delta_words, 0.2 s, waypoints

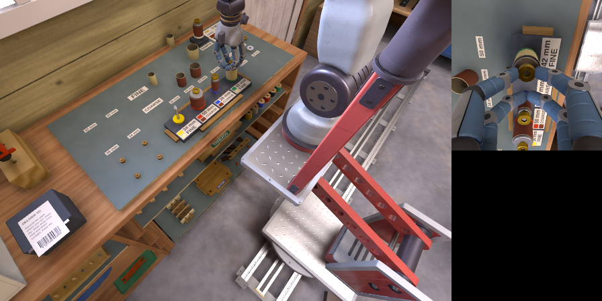R 16 507 649, 0 100 0, 79 0 -61, 18, tips 18 -17 147, 18 17 147, -18 7 143, -18 -7 143. Base. Camera 1444, 1 87 49, 100 -1 0

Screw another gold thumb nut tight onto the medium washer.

R ccw 2 open 1t500499500i500501500m500501500r500499500 B500500500
